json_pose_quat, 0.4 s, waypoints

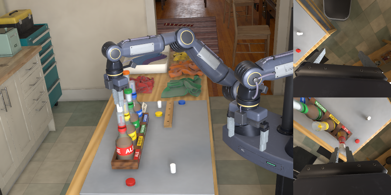R 534 -442 1173, 0 0 -100, 0 100 0, 22. L 430 120 1189, 0 0 -100, 0 100 0, 110. Base. Camera 1246 708 1829, -54 -72 -43, -77 63 -9
{"right": {"position": [0.534, -0.442, 1.173], "rotation": [0.000, -0.002, -1.000, -0.001], "gripper": 0.022}, "left": {"position": [0.430, 0.120, 1.189], "rotation": [0.001, 0.000, -1.000, 0.000], "gripper": 0.110}, "base": [0.000, 0.000, 0.000]}

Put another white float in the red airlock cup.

{"right": {"position": [0.535, -0.444, 1.173], "rotation": [-0.002, -0.002, -1.000, 0.001], "gripper": 0.018}, "left": {"position": [0.429, 0.119, 1.189]}, "base": [0.000, 0.000, 0.001]}
